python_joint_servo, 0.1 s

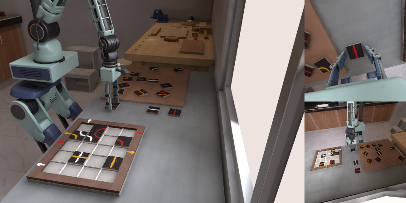R joints 4 30 -11 130 16 21 -24, 378 -81 27, -1 0 -100, -6 -100 0, 70. Torso joints 356. Base. Camera 761 -1087 573, -17 88 -45, 98 19 2
arm.servo_j([0.061, 0.532, -0.187, 2.276, 0.276, 0.359, -0.427])
arm.gripper.move(0.070)
torso.move(0.356)
base.move(0.000, 0.000, 0.000)

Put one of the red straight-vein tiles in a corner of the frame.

arm.gripper.move(0.048)
